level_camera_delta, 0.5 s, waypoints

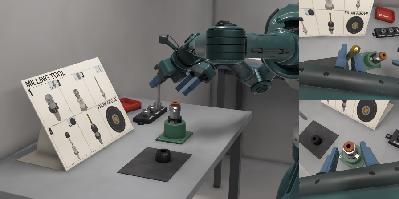R 114 424 1612, -71 65 -27, -36 -1 93, 50. L 18 361 1448, -56 65 51, 68 0 74, 11. Base. Camera 599, 0 28 96, 100 0 0

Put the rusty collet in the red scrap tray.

R478535487500500500500 L500500500500500500489
